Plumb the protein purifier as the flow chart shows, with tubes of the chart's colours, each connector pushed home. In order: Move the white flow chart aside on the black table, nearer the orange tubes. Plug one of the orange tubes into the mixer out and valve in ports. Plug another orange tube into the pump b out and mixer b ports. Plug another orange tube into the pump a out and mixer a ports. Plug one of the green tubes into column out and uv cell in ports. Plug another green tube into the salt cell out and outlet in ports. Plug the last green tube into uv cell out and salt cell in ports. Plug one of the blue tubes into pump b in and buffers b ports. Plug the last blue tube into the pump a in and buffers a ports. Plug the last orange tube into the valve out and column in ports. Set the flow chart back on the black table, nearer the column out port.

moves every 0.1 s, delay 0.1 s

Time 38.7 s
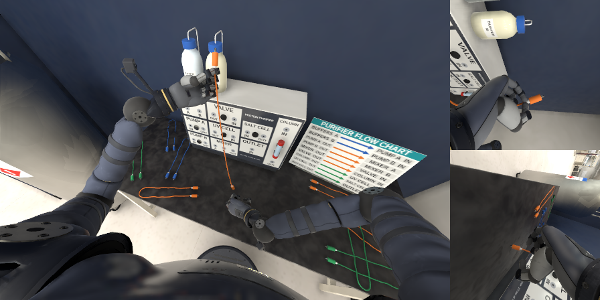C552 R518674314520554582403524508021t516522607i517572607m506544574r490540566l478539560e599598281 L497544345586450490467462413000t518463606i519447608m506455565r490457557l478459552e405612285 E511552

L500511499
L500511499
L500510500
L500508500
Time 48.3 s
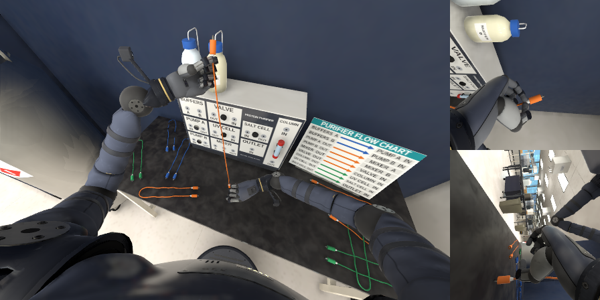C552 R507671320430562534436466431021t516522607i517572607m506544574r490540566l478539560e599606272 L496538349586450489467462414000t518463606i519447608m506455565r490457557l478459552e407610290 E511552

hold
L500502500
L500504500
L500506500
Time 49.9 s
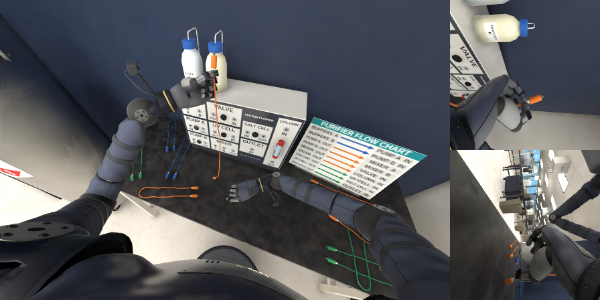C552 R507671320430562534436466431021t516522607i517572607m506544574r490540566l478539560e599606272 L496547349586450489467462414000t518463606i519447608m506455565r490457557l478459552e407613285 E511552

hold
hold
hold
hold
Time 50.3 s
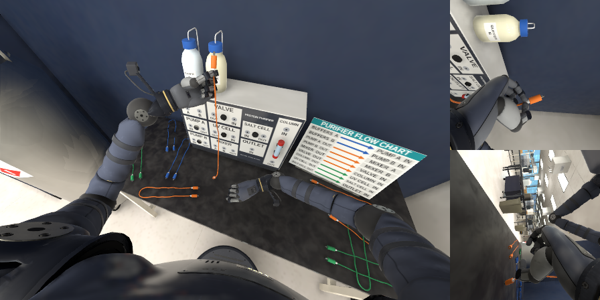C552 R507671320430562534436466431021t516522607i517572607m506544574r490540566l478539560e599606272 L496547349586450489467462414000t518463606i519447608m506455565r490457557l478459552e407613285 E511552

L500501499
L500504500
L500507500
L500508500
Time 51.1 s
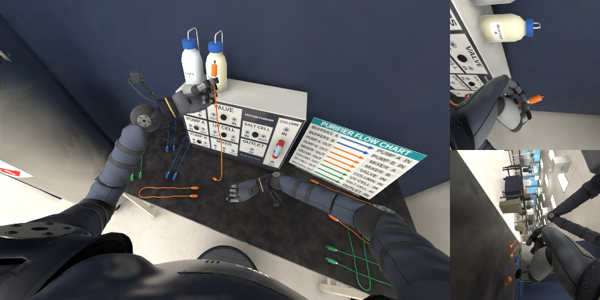C552 R507671320430562534436466431021t516522607i517572607m506544574r490540566l478539560e599606272 L496552349586450489467462413000t518463606i519447608m506455565r490457557l478459552e407615281 E511552

L501506500
L500504500
L500502500
hold
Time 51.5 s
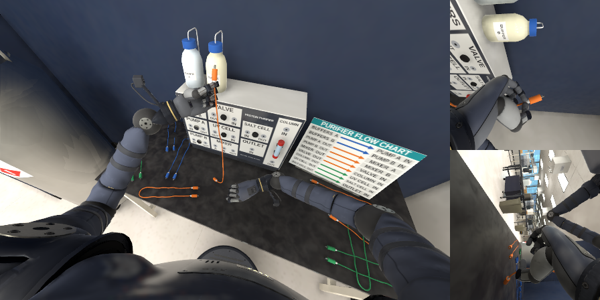C552 R507671320430562534436466431021t516522607i517572607m506544574r490540566l478539560e599606272 L496554349586450489467462414000t518463606i519447608m506455565r490457557l478459552e407616280 E511552

hold
hold
L500502500
L500504500
L500506500
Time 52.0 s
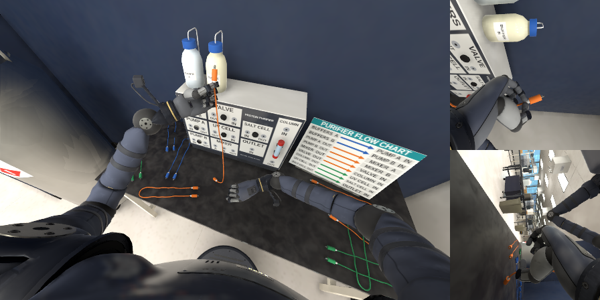C552 R507671320430562534436466431021t516522607i517572607m506544574r490540566l478539560e599606272 L496555349586450489467462414000t518463606i519447608m506455565r490457557l478459552e407617280 E511552

L500508500
L500510499
L500511499
L500510500
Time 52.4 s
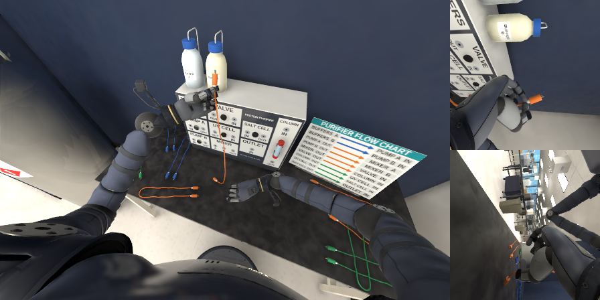C552 R507671320430562534436466431021t516522607i517572607m506544574r490540566l478539560e599606272 L496559349586450489467462413000t518463606i519447608m506455565r490457557l478459552e408618277 E511552

L500508500
L500506500
L500505500
hold
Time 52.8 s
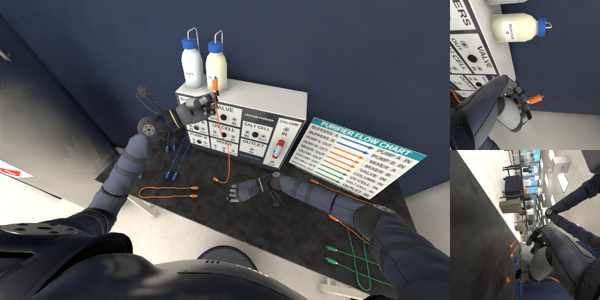C552 R507671320430562534436466431021t516522607i517572607m506544574r490540566l478539560e599606272 L496562349586450489467462413000t518463606i519447608m506455565r490457557l478459552e408619275 E511552

hold
hold
hold
hold
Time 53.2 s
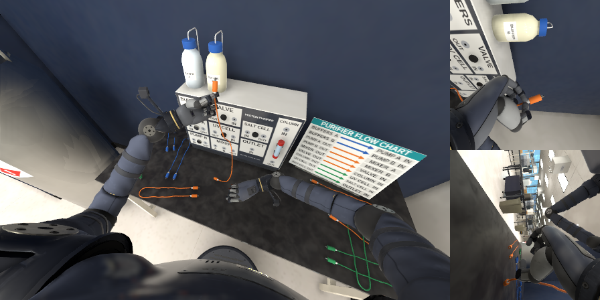C552 R507671320430562534436466431021t516522607i517572607m506544574r490540566l478539560e599606272 L496563349586450489467462414000t518463606i519447608m506455565r490457557l478459552e408619275 E511552

R498494501501505502500 L501492499
R497488503502512504500 L502484499500500501500
R495480505504518506500 L505475498501500502500
R495475507505522507500 L510469497501499504500
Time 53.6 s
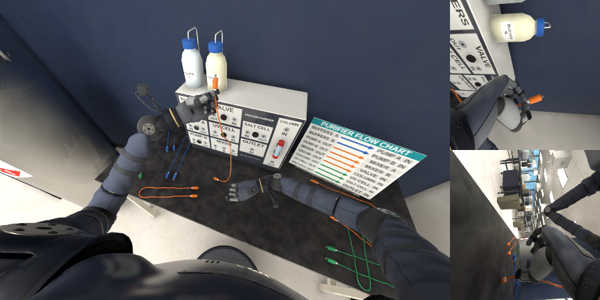C552 R506667321432559544430465438021t516522607i517572607m506544574r490540566l478539560e604608266 L496558349586451489467462414000t518463606i519447608m506455565r490457557l478459552e407617280 E511552

R496478505504520506500 L514466499501498505500
R497484503502515504500 L516467501502498505500
R498491502501508502500 L517471504503499504500
L516477505503500504500
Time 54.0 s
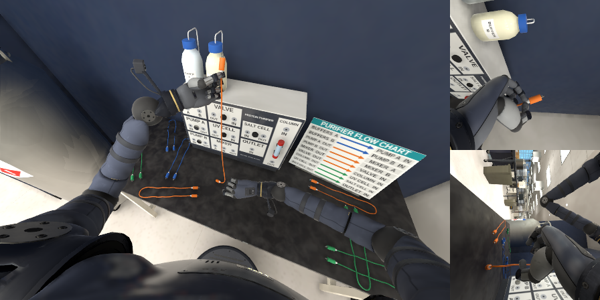C552 R505658324442552562419462456021t516522607i517572607m506544574r490540566l478539560e607610259 L503544349590457490472462412000t518463606i519447608m506455565r490457557l478459552e410610293 E511552

L514486507503500504500
L511493508504500504500
L507497507
L502499506
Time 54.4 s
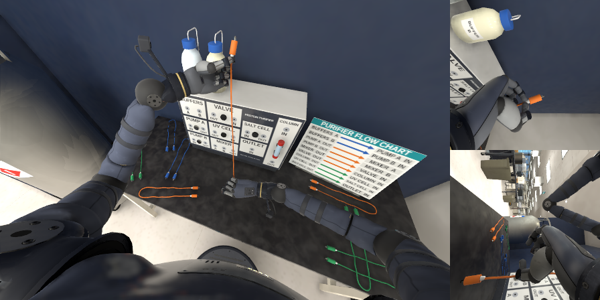C552 R505658324442552563418462456021t516522607i517572607m506544574r490540566l478539560e607610258 L508539352592463487474465410000t518463606i519447608m506455565r490457557l478459552e414606300 E511552

L500501503
R500500500
L500500500
hold
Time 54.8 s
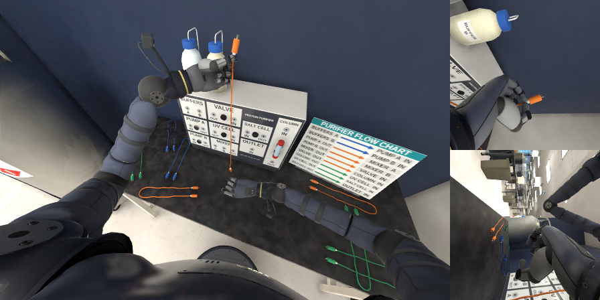C552 R505658324442552563418462456021t516522607i517572607m506544574r490540566l478539560e607610258 L509539353592463487474465410000t518463606i519447608m506455565r490457557l478459552e415606300 E511552

hold
hold
hold
hold
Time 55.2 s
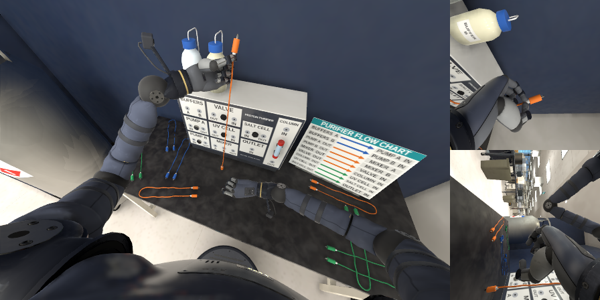C552 R505658324442552563418462456021t516522607i517572607m506544574r490540566l478539560e607610258 L509539353592463487474465410000t518463606i519447608m506455565r490457557l478459552e415606300 E511552

hold
hold
hold
hold
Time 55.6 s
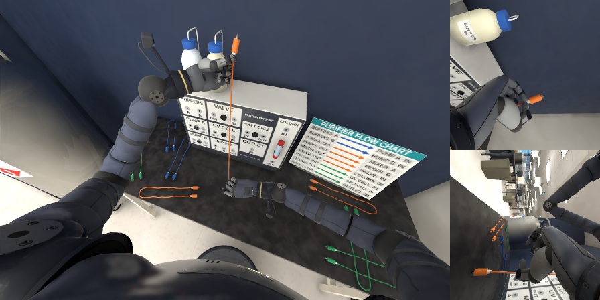C552 R505658324442552563418462456021t516522607i517572607m506544574r490540566l478539560e607610258 L509539353592463487474465410000t518463606i519447608m506455565r490457557l478459552e415606300 E511552

hold
hold
hold
hold
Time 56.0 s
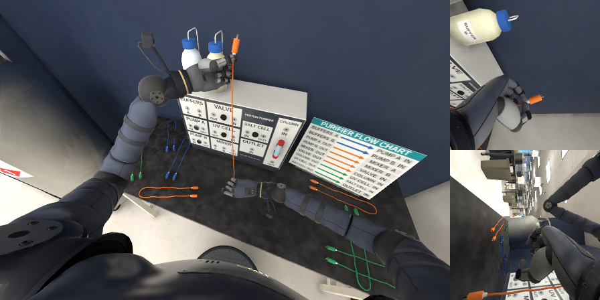C552 R505658324442552563418462456021t516522607i517572607m506544574r490540566l478539560e607610258 L509539353592463488474465410000t518463606i519447608m506455565r490457557l478459552e415606300 E511552

hold
hold
hold
hold
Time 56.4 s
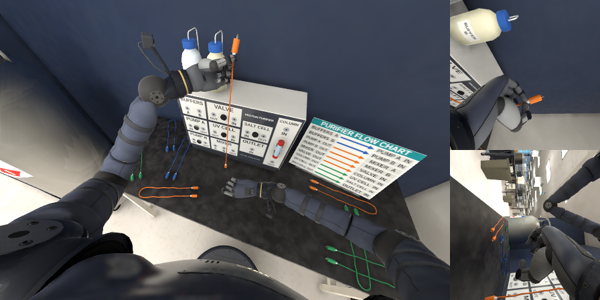C552 R505658324442552563418462456021t516522607i517572607m506544574r490540566l478539560e607610258 L509539353592463488474465410000t518463606i519447608m506455565r490457557l478459552e415606300 E511552

hold
hold
hold
hold
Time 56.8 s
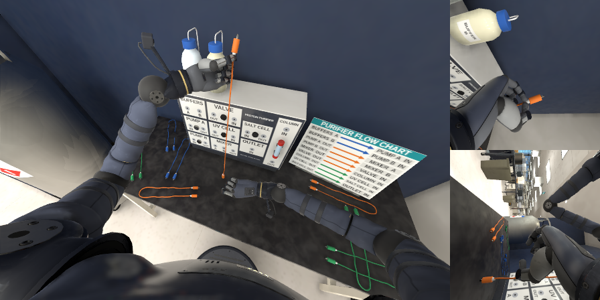C552 R505658324442552563418462456021t516522607i517572607m506544574r490540566l478539560e607610258 L509539353592463488474465410000t518463606i519447608m506455565r490457557l478459552e415606300 E511552

hold
hold
hold
hold
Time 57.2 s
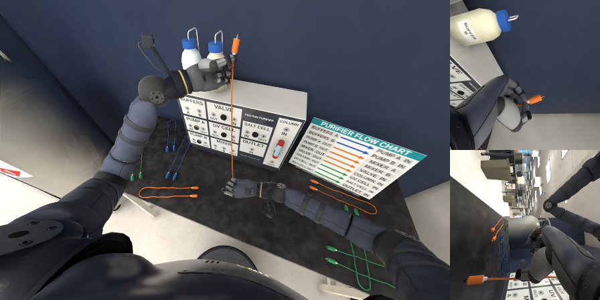C552 R505658324442552563418462456021t516522607i517572607m506544574r490540566l478539560e607610258 L509539353592463488474465410000t518463606i519447608m506455565r490457557l478459552e415606300 E511552

hold
hold
hold
hold
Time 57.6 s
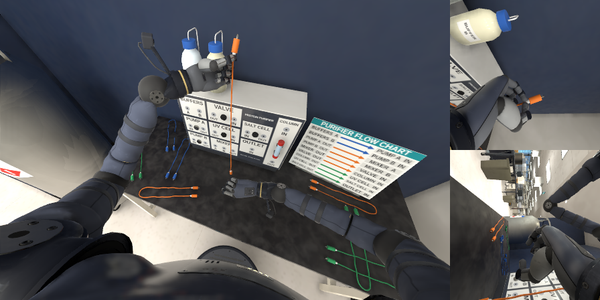C552 R505658324442552563418462456021t516522607i517572607m506544574r490540566l478539560e607610258 L509539353592463488474465410000t518463606i519447608m506455565r490457557l478459552e415606300 E511552

hold
hold
hold
hold
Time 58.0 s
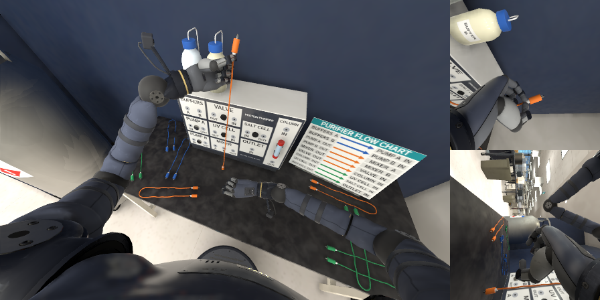C552 R505658324442552563418462456021t516522607i517572607m506544574r490540566l478539560e607610258 L509539353592463488474465410000t518463606i519447608m506455565r490457557l478459552e415606300 E511552

hold
hold
hold
hold
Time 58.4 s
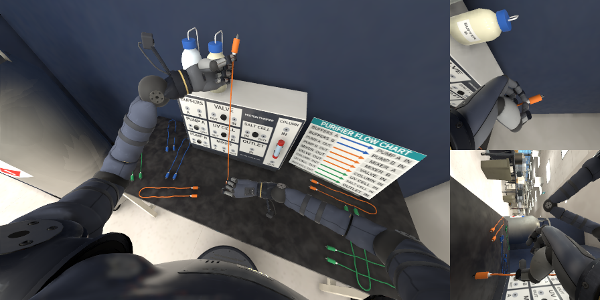C552 R505658324442552563418462456021t516522607i517572607m506544574r490540566l478539560e607610258 L509539353592463488474465410000t518463606i519447608m506455565r490457557l478459552e415606300 E511552

hold
hold
hold
hold
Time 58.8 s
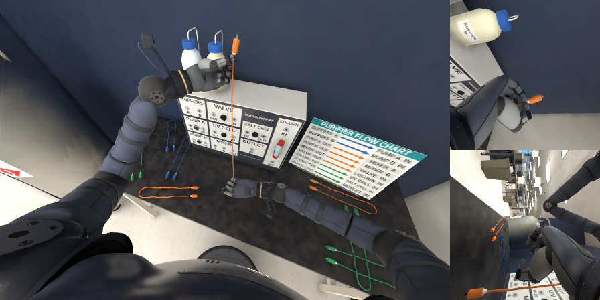C552 R505658324442552563418462456021t516522607i517572607m506544574r490540566l478539560e607610258 L509539353592463488474465410000t518463606i519447608m506455565r490457557l478459552e415606300 E511552

hold
hold
hold
hold
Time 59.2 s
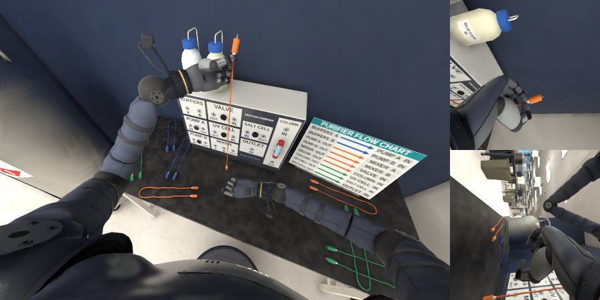C552 R505658324442552563418462456021t516522607i517572607m506544574r490540566l478539560e607610258 L509539353592463488474465410000t518463606i519447608m506455565r490457557l478459552e415606300 E511552

hold
hold
hold
hold
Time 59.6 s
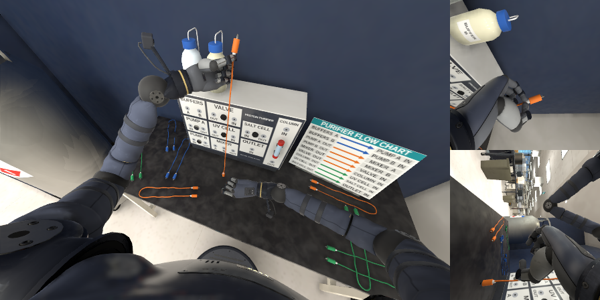C552 R505658324442552563418462456021t516522607i517572607m506544574r490540566l478539560e607610258 L509539353592463488474465410000t518463606i519447608m506455565r490457557l478459552e415606300 E511552

hold
hold
hold
hold
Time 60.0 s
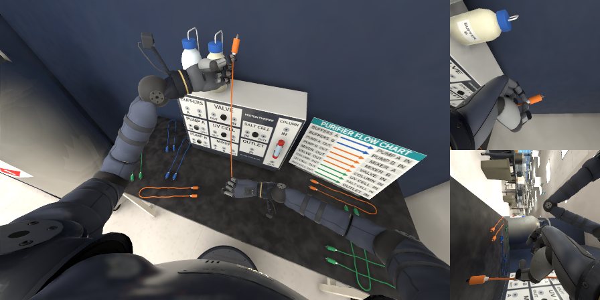C552 R505658324442552563418462456021t516522607i517572607m506544574r490540566l478539560e607610258 L509539353592463488474465410000t518463606i519447608m506455565r490457557l478459552e415606300 E511552

hold
hold
hold
hold
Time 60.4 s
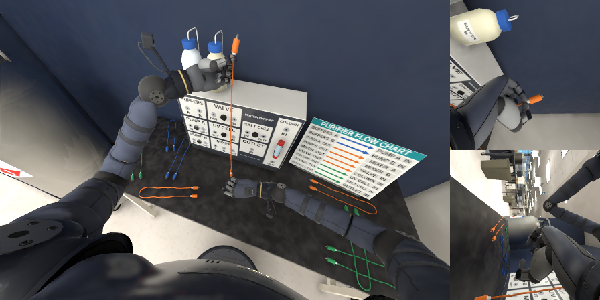C552 R505658324442552563418462456021t516522607i517572607m506544574r490540566l478539560e607610258 L509539353592463488474465410000t518463606i519447608m506455565r490457557l478459552e415606300 E511552

hold
hold
hold
hold
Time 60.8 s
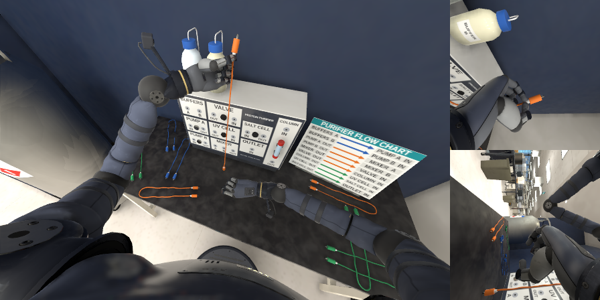C552 R505658324442552563418462456021t516522607i517572607m506544574r490540566l478539560e607610258 L509539353592463488474465410000t518463606i519447608m506455565r490457557l478459552e415606300 E511552

hold
hold
hold
hold
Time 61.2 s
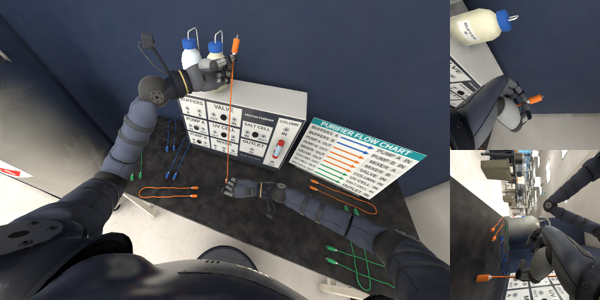C552 R505658324442552563418462456021t516522607i517572607m506544574r490540566l478539560e607610258 L509539353592463488474465410000t518463606i519447608m506455565r490457557l478459552e415606300 E511552

hold
hold
hold
hold
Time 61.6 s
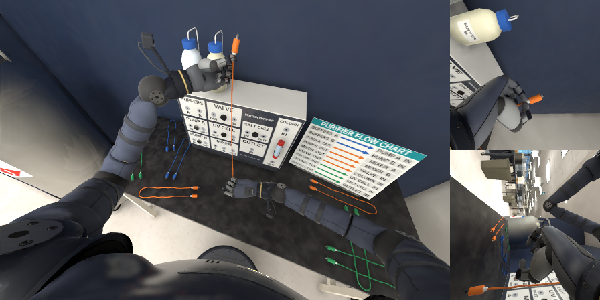C552 R505658324442552563418462456021t516522607i517572607m506544574r490540566l478539560e607610258 L509539353592463488474465410000t518463606i519447608m506455565r490457557l478459552e415606300 E511552

hold
hold
hold
hold
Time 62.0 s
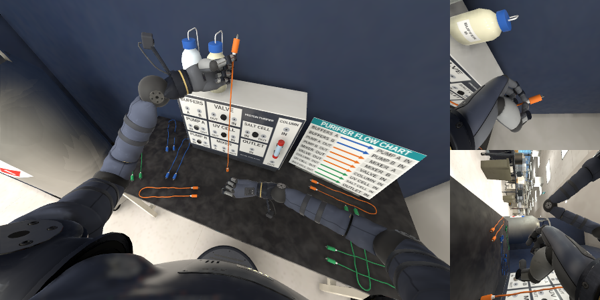C552 R505658324442552563418462456021t516522607i517572607m506544574r490540566l478539560e607610258 L509539353592463488474465410000t518463606i519447608m506455565r490457557l478459552e415606300 E511552

hold
hold
hold
hold
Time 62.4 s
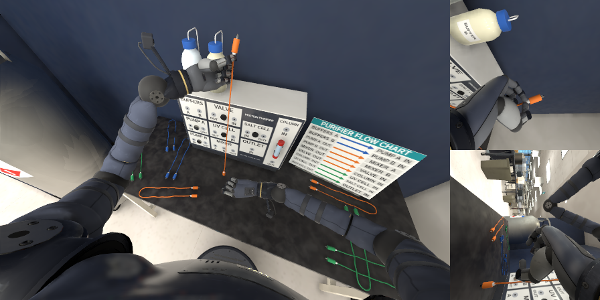C552 R505658324442552563418462456021t516522607i517572607m506544574r490540566l478539560e607610258 L509539353592463488474465410000t518463606i519447608m506455565r490457557l478459552e415606300 E511552

hold
hold
hold
hold
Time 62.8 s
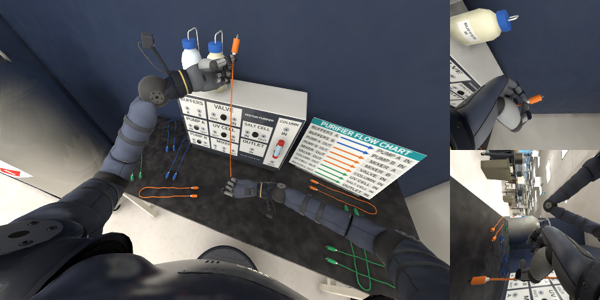C552 R505658324442552563418462456021t516522607i517572607m506544574r490540566l478539560e607610258 L509539353592463488474465410000t518463606i519447608m506455565r490457557l478459552e415606300 E511552

hold
hold
hold
hold
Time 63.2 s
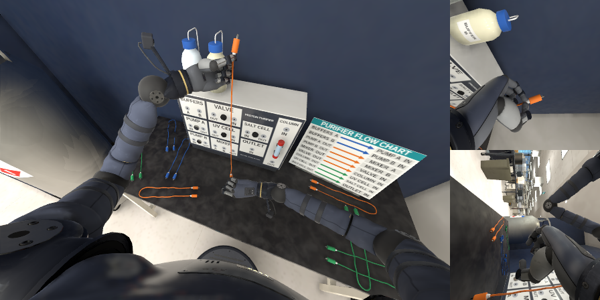C552 R505658324442552563418462456021t516522607i517572607m506544574r490540566l478539560e607610258 L509539353592463488474465410000t518463606i519447608m506455565r490457557l478459552e415606300 E511552

hold
hold
hold
hold
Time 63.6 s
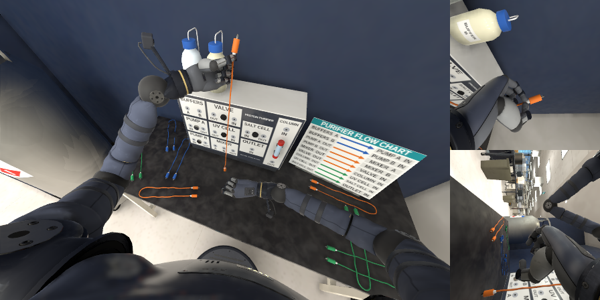C552 R505658324442552563418462456021t516522607i517572607m506544574r490540566l478539560e607610258 L509539353592463488474465410000t518463606i519447608m506455565r490457557l478459552e415606300 E511552

hold
hold
hold
hold
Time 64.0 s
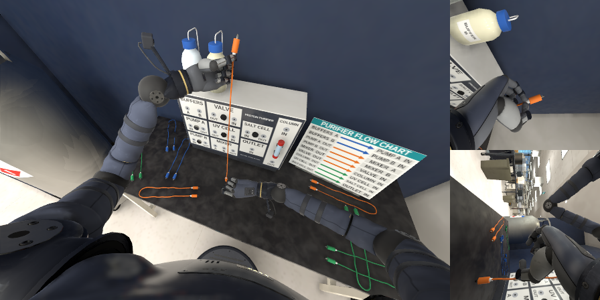C552 R505658324442552563418462456021t516522607i517572607m506544574r490540566l478539560e607610258 L509539353592463488474465410000t518463606i519447608m506455565r490457557l478459552e415606300 E511552

hold
hold
hold
hold
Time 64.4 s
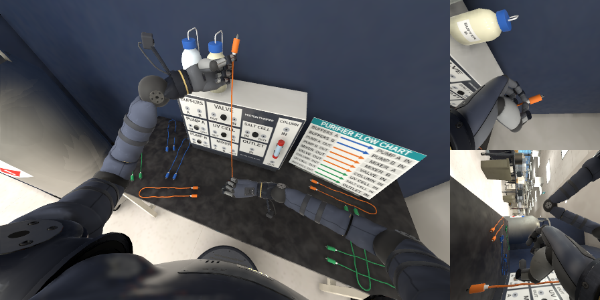C552 R505658324442552563418462456021t516522607i517572607m506544574r490540566l478539560e607610258 L509539353592463488474465410000t518463606i519447608m506455565r490457557l478459552e415606300 E511552

hold
hold
hold
hold
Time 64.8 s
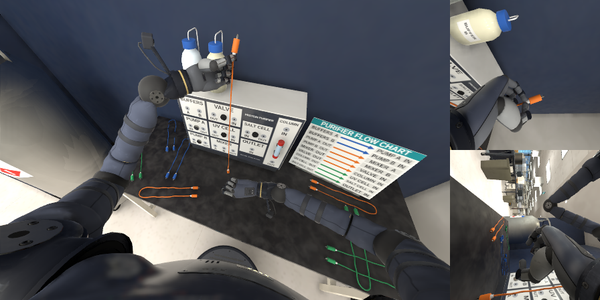C552 R505658324442552563418462456021t516522607i517572607m506544574r490540566l478539560e607610258 L509539353592463488474465410000t518463606i519447608m506455565r490457557l478459552e415606300 E511552

hold
hold
hold
hold
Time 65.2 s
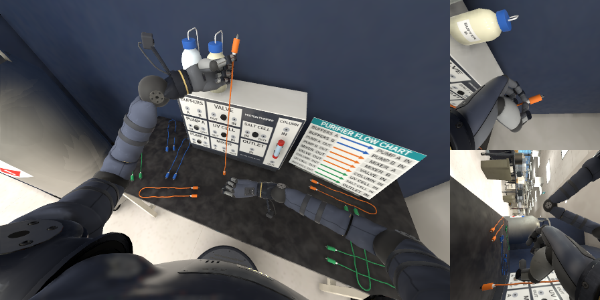C552 R505658324442552563418462456021t516522607i517572607m506544574r490540566l478539560e607610258 L509539353592463488474465410000t518463606i519447608m506455565r490457557l478459552e415606300 E511552

hold
hold
hold
hold
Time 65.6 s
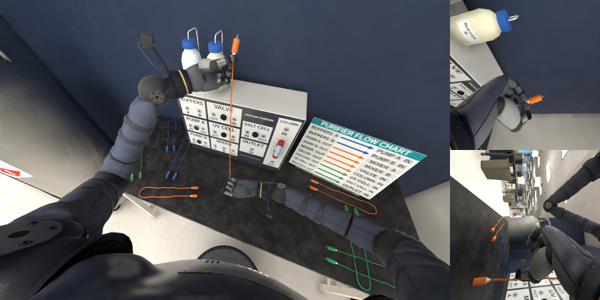C552 R505658324442552563418462456021t516522607i517572607m506544574r490540566l478539560e607610258 L509539353592463488474465410000t518463606i519447608m506455565r490457557l478459552e415606300 E511552

hold
hold
hold
hold
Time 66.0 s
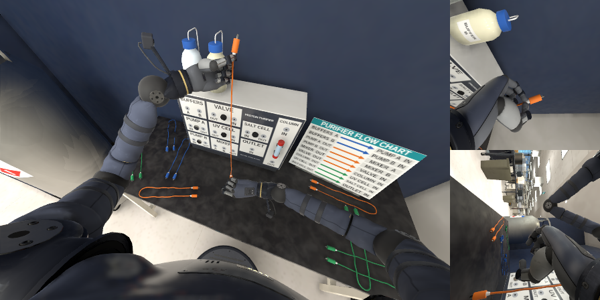C552 R505658324442552563418462456021t516522607i517572607m506544574r490540566l478539560e607610258 L509539353592463488474465410000t518463606i519447608m506455565r490457557l478459552e415606300 E511552

hold
hold
hold
hold
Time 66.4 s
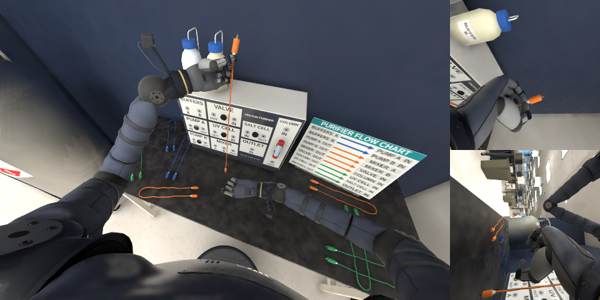C552 R505658324442552563418462456021t516522607i517572607m506544574r490540566l478539560e607610258 L509539353592463488474465410000t518463606i519447608m506455565r490457557l478459552e415606300 E511552

hold
hold
hold
hold
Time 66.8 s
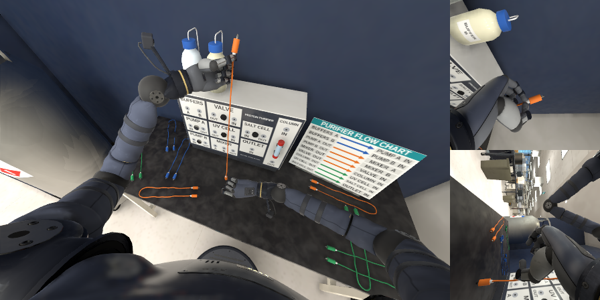C552 R505658324442552563418462456021t516522607i517572607m506544574r490540566l478539560e607610258 L509539353592463488474465410000t518463606i519447608m506455565r490457557l478459552e415606300 E511552

hold
hold
hold
hold
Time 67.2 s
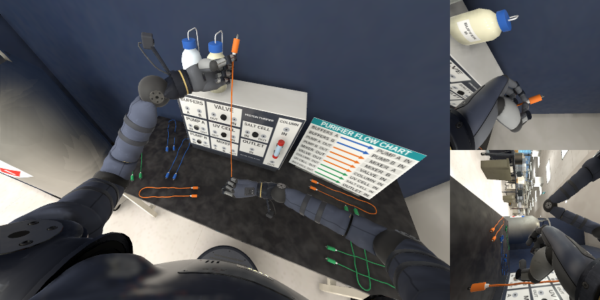C552 R505658324442552563418462456021t516522607i517572607m506544574r490540566l478539560e607610258 L509539353592463488474465410000t518463606i519447608m506455565r490457557l478459552e415606300 E511552

hold
hold
hold
hold
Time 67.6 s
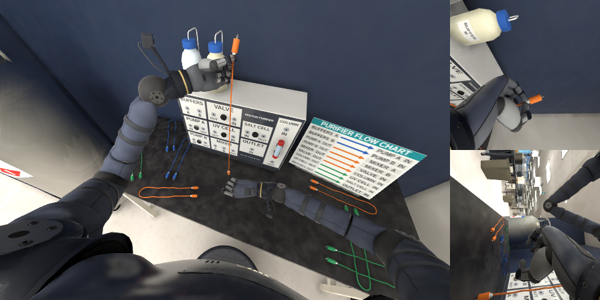C552 R505658324442552563418462456021t516522607i517572607m506544574r490540566l478539560e607610258 L509539353592463488474465410000t518463606i519447608m506455565r490457557l478459552e415606300 E511552

hold
hold
L500502500
L500504500
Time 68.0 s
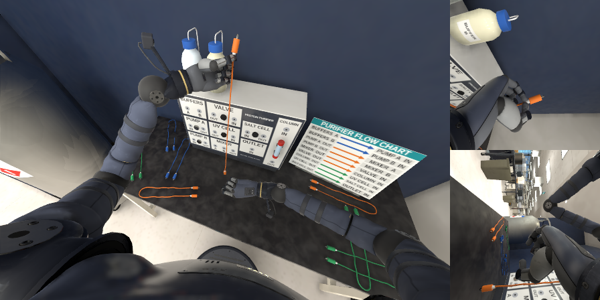C552 R505658324442552563418462456021t516522607i517572607m506544574r490540566l478539560e607610258 L509539353592463487474465410000t518463606i519447608m506455565r490457557l478459552e414606300 E511552

L500506500
L500507500
L500507500
L500507499
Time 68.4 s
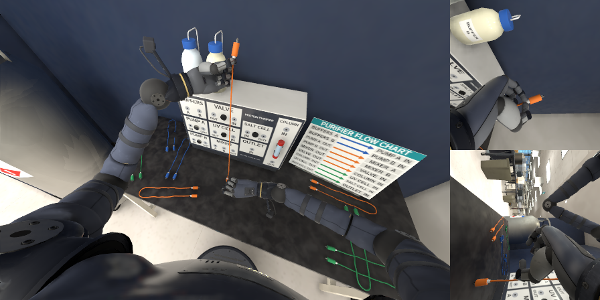C552 R505658324442552563418462456021t516522607i517572607m506544574r490540566l478539560e607610258 L509542353592463488474465410000t518463606i519447608m506455565r490457557l478459552e414607298 E511552

L500506499
L500504500
L500502500
hold
